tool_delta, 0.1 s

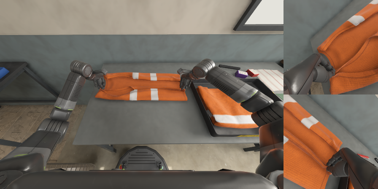R 287 505 442, 0 98 -20, 1 20 98, 0, tips 16 42 125, 22 54 126, 6 53 126, -12 47 122, -27 49 109. L -280 509 443, 0 98 -21, -1 -21 -98, 0, tips 16 -45 123, 22 -51 126, 7 -52 126, -12 -47 122, -28 -49 109. Base. Head 0 50. Camera 560, 0 80 60, 100 0 0

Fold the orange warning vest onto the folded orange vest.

R500499512500500500500t506546470i497472486m499486492r500500500l499501500 L500502510t505459473i496527485m498514492l500499500 B500500500
